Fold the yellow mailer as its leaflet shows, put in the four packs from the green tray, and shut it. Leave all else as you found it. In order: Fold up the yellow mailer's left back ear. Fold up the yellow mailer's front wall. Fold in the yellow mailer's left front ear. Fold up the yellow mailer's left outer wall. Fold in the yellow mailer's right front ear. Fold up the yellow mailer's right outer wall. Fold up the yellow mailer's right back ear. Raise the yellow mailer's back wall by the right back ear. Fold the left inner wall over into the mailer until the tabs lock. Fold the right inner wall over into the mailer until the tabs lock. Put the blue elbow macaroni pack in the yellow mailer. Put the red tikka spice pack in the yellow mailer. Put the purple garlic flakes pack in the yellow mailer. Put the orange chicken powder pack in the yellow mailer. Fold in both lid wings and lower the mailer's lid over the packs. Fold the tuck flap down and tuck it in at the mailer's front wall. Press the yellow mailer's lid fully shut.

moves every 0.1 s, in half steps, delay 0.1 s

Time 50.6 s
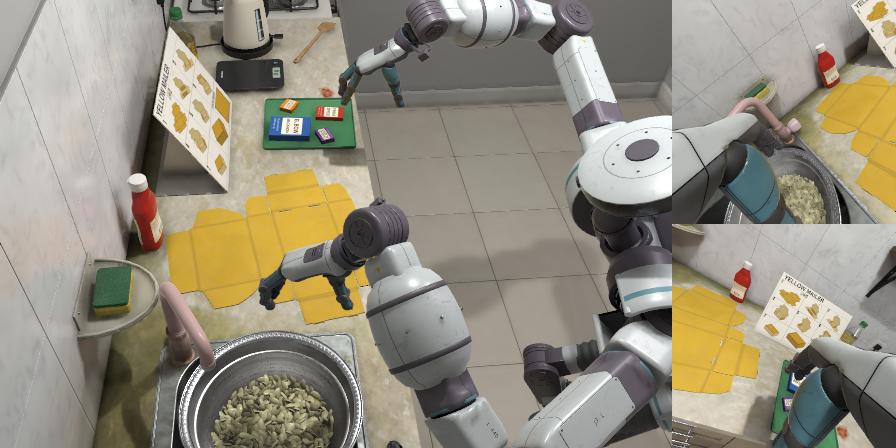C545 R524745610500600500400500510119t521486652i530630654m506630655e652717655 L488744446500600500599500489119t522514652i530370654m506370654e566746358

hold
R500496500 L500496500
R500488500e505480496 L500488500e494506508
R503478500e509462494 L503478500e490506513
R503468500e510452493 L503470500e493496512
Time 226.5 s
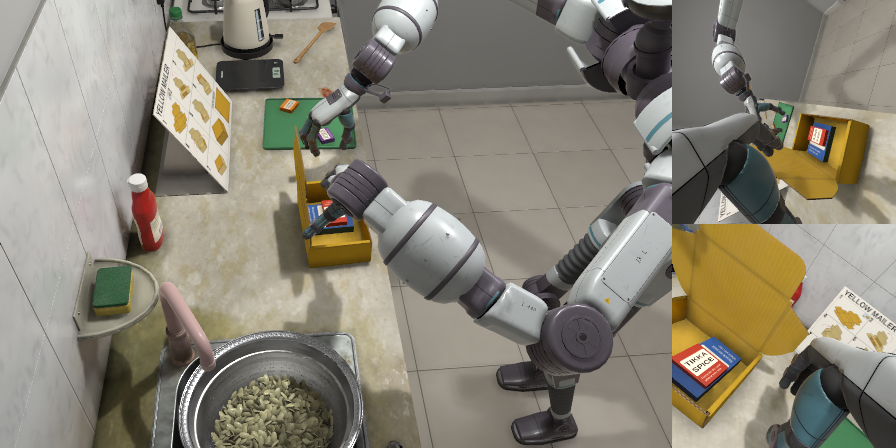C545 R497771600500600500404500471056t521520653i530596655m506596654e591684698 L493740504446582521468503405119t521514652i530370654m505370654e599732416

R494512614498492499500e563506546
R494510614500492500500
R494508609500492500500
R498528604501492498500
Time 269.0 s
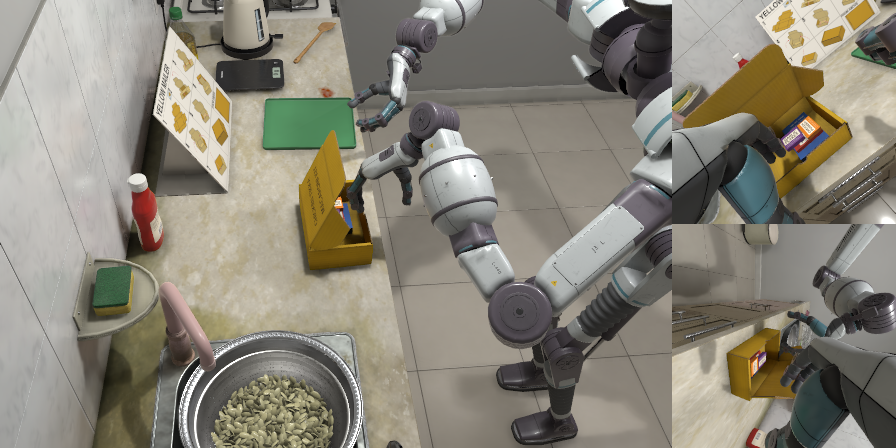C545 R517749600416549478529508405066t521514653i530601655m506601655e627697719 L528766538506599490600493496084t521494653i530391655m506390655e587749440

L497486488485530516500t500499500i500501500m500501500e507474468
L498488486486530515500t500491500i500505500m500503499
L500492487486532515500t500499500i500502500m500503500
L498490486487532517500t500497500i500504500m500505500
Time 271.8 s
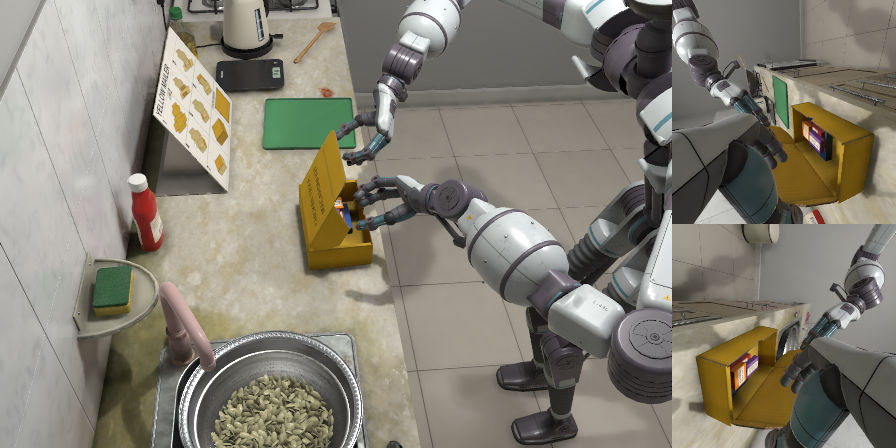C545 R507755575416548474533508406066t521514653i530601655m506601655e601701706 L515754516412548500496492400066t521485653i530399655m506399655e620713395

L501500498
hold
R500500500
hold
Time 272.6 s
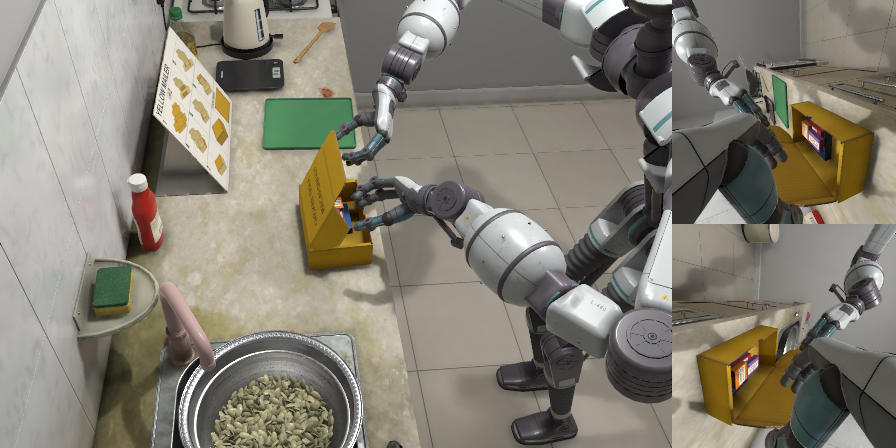C545 R507755575416548474533509406066t521514653i530601655m506601655e602701706 L515754516412548500496492400066t521485653i530399655m506399655e620713396

hold
hold
R481510495498502499500t500502500i500499500m500499500 L480510500500498500500t500499500i500501500m499501500
R462520491498504499500i500498500m500498500 L460520500503496500500t500498500i500502500m499502500
R453526486498506499500t500505500i500495500m500495500 L448524498503496500500t500494500i500505500m500505500
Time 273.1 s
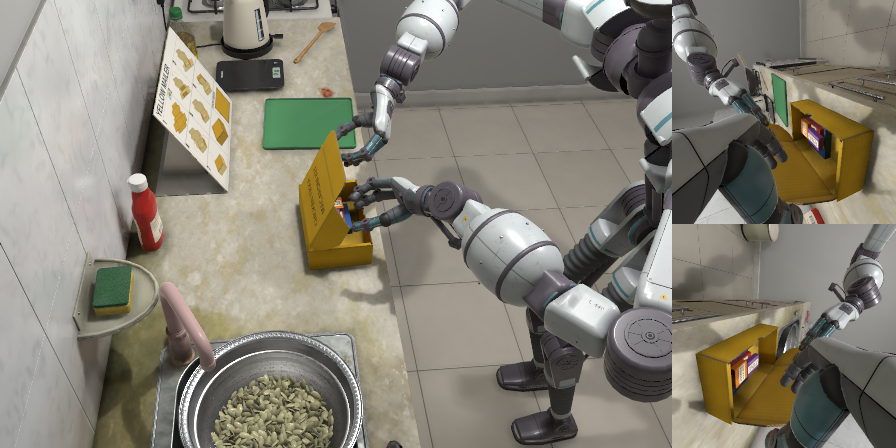C545 R504757574416548475532508406064t521515653i530600655m506600655e599702704 L511756516412548499497492400064t521484653i530400655m506400655e618715397

R455522486497508498500t500508500i500492500m500492500 L451522498503494500500t500492500i500508500m500508500
R470512490496508499500t500510500i500495500m500494500 L467514500504492498500t500490500i500510500m500510500e483514512
R486504495496510499500t500504500i500494500m500495500 L486504502504490498500t500496500i500505500m500505500e490514510
R497498498497512498500t500503500i500495500m500495500 L496496502504488498500t500497500i500504500m500504500e494518508
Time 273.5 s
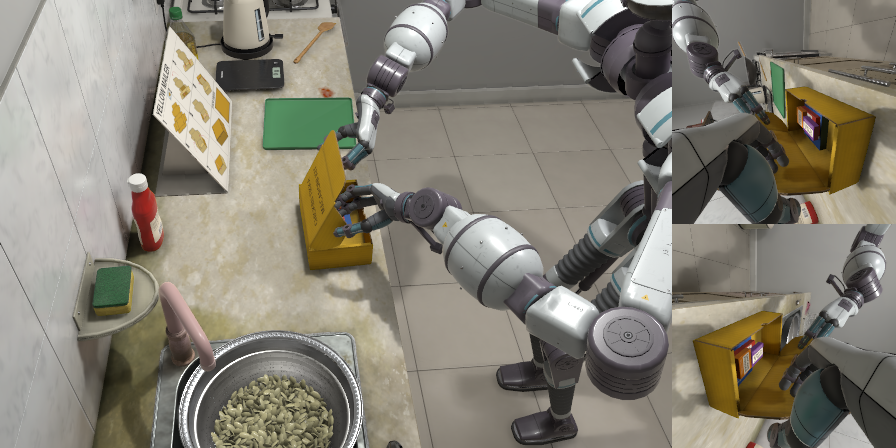C545 R496761571415549480526505404048t521524653i530592655m506592655e595708700 L503760516413549495503495400045t522475653i530409655m506410655e614718400

R497496498495512496500t500503500 L496496502506486499500t500501500i500501500m500501500
R495502496495514496500t500502500m500499500 L495500504507486498500t500494499i500505499m500503499
R494498495495514496500t501508499i500494499m500497499 L493496502507486498500t500498500i500501500m500501500
R497498498495512496500t500502500i500499500m500499500 L496498502505488496500t500496500i500502500m500502500
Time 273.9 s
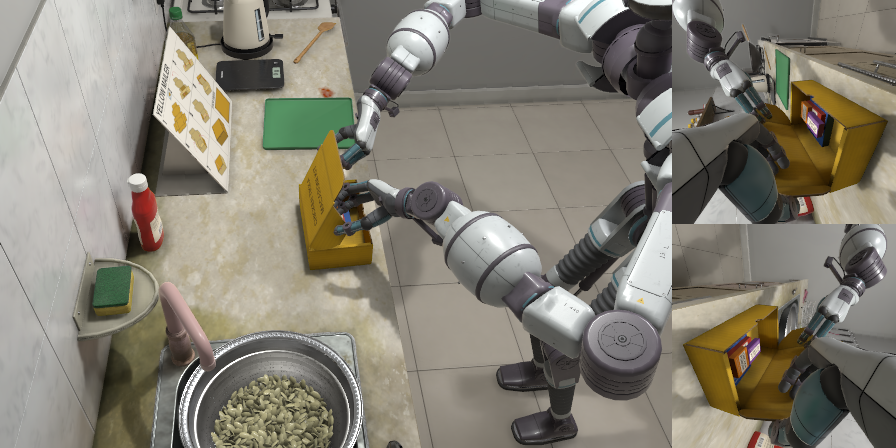C545 R496760571415551486516501401040t521527653i530587655m506588654e595715699 L503759516415551488513500401039t522472653i529413654m506412654e613723402

R498496499495512496500t500499500i500498500m500498500 L499498502504488498500t500493499i500504500m500503500
R500496497495510496500i500497500m500496500 L499496502504490498500t501486497i500509498m500504499
R500498497498508496500i500495500m500495500 L498498503502492497500t500492498i500505499m500502499
R500496497498508496500i500495500m500495500 L496496502502492497500t500497500i500503500m500503500
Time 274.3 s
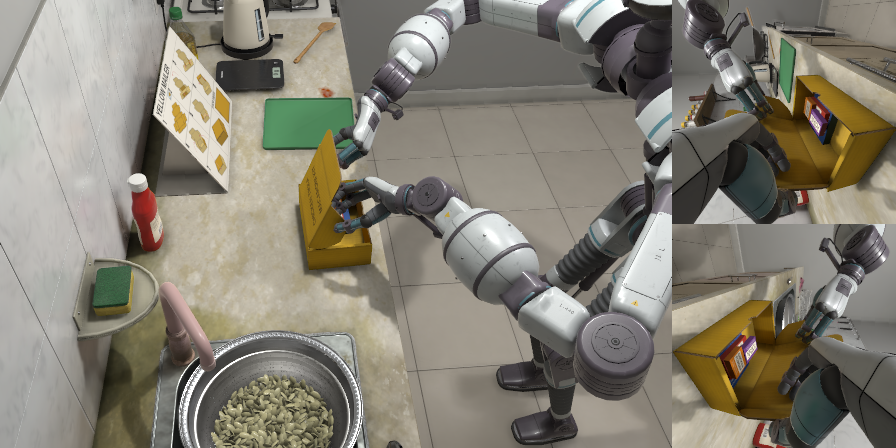C545 R495760571416554491509498400037t521526653i529583655m506584654e595719698 L502759516417554484520502402025t522463651i529420653m506415653e611726404

R500498497499506494500i500496500m500495500 L498496503504494495500
R500498497500504493500t501508499i500498499m500500499 L500496503503496492500t500499500m500503500
R500496497500504493500t501514498i500495498m500499499 L500496503502496491500t500497500i500502500m500503500
R500498497500504493500t502518496i500492497m500498498 L500498503500496493500i500502500
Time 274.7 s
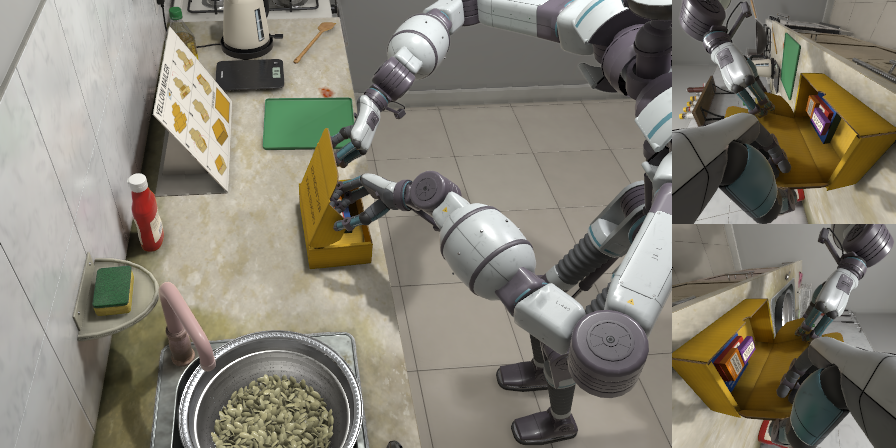C545 R495759570419558494505497400027t522532653i529578654m506581654e593719697 L502758516421558482524503403024t522463652i529421654m506419654e610725405

R500498497499502494500t501511498i500495499m500498500 L499498504502498494500t500499500i500501500
R501496496499502494500t500509498i500495499m500496499 L499498504501498496500t500496499i500502500m500501500
R504496495t500507499i500496500e492488497 L502498504501498496500t500492498i500504499m500502499
R504498495500500497500t500508498i500495499m500495499e494490498 L502498504t501490497i500505498m500503499
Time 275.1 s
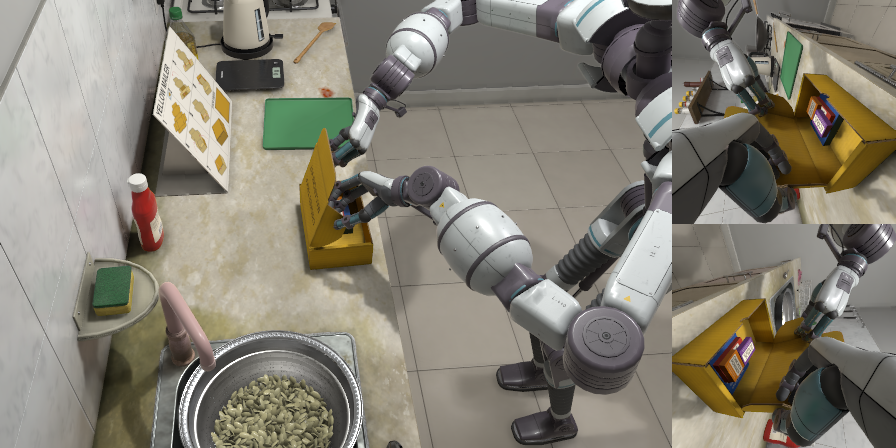C545 R495759570421561496503497400010t523543651i529571652m506577652e592718696 L502758517423561481526503404018t522461652i529423653m506420654e608724405

R504498495500500497500t500508498i500495499m500496500 L502498504501500498500t501490497i500505498m500503499
R504498495t500507498i500496499m500496500 L502498507501500498500
R504498495500500497500t500506499i500497500m500497500 L502498507500500497500t500492498i500504499m500504499
R504500495t500507499i500497500m500497500 L502500507500500497500i500504500
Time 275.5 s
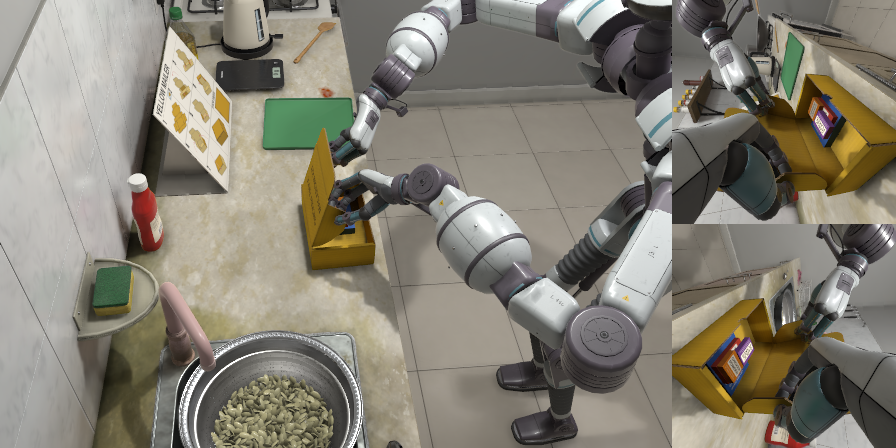C545 R496759569422562496503497400002t523547650i529567652m506572652e591717696 L503758518424562481526503404007t523454650i529429651m506424652e607724406

R504500495t500507498i500496499m500497500 L504500505t500494499m500503500
Rt500508498i500494499m500497500 L502500504t500494498i500503500m500503500
Rt500509497 Lt500493498i500503499
R500500497i500494498m500497499 Lt500492498i500504499m500503500
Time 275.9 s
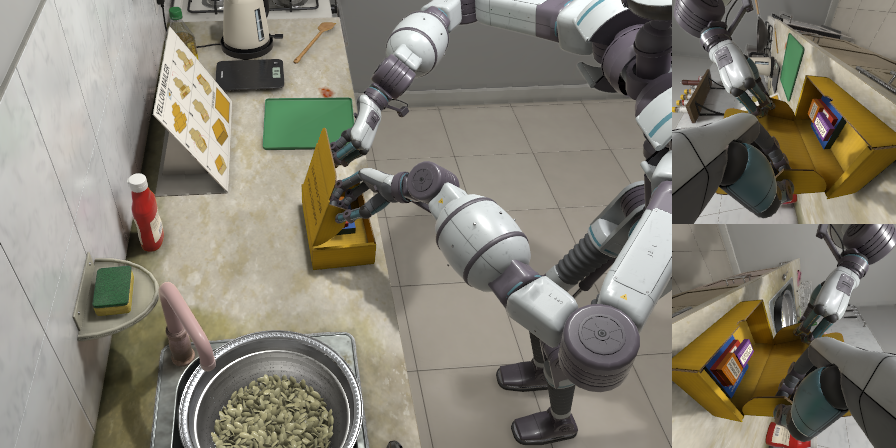C545 R497759568422563496503497400000t523547651i530566653m506569653e591717696 L503758519425563481526503404002t523452650i529431652m506428652e607724406

Rt501511497i500493498m500497500
Lt500492498i500504499m500502500
Lt500491498i500505499m500502500
R504504501500500503500t501513496i499492497m500497499 L503502500500500503500i500506499
